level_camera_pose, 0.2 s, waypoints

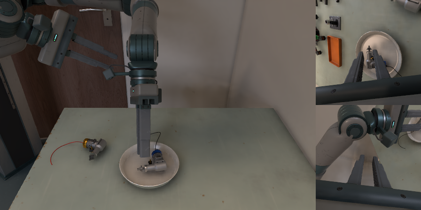R -131 286 631, 78 55 31, -34 79 -51, 22. L -38 454 460, 0 84 -55, -25 53 81, 25. Camera 516, 0 56 83, 100 0 0
R467572408578555531466579449022 L491614365500584445475553581025

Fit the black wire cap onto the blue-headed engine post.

R467572408578555531465578448022 L491603372500584445474553581025
